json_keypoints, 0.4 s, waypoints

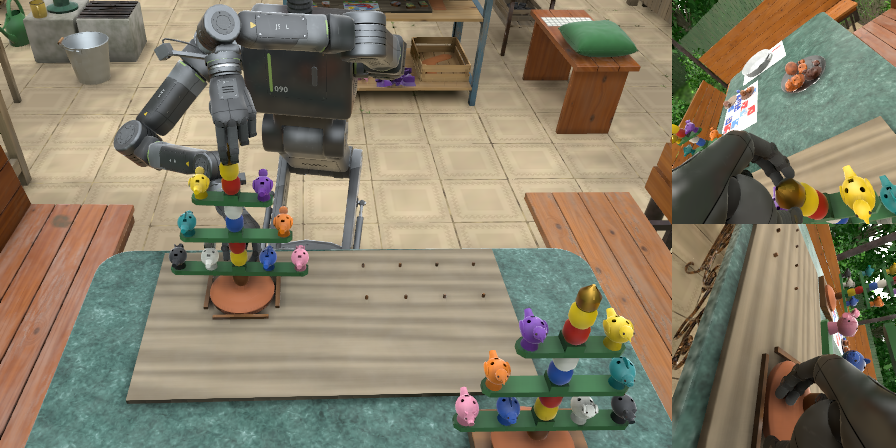R 509 -63 46, 49 -15 -86, 33 95 2, 40, tips 14 19 124, 23 74 125, 6 75 125, -10 40 66, -21 39 60. L 582 -33 385, 1 0 -100, -92 -40 -1, 28, tips 14 -24 125, 24 -68 125, 6 -67 125, -10 -40 66, -21 -39 59. Base. Camera 1520 296 999, -77 -10 -63, -14 99 2
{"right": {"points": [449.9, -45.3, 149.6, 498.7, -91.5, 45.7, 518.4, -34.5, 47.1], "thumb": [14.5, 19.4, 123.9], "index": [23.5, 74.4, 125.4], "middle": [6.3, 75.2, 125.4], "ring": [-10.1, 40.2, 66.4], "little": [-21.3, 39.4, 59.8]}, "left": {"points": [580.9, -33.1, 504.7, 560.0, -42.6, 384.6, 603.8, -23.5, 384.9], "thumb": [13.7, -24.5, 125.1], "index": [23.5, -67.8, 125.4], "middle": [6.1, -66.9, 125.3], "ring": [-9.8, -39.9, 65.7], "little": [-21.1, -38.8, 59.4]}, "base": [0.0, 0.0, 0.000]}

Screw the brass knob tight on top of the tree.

{"right": {"points": [454.4, -45.5, 141.7, 500.1, -96.3, 37.7, 522.1, -34.3, 37.9], "index": [23.5, 74.0, 125.5], "middle": [7.2, 85.4, 128.6], "ring": [-10.4, 40.3, 65.9], "little": [-21.3, 39.5, 59.3]}, "left": {"points": [583.2, -32.7, 503.8, 568.5, -32.4, 383.7, 598.1, -33.0, 383.8], "thumb": [16.7, -44.6, 119.5], "index": [22.5, -60.2, 123.4], "middle": [5.9, -59.4, 122.2], "ring": [-9.8, -40.1, 63.1], "little": [-20.6, -38.9, 56.7]}}
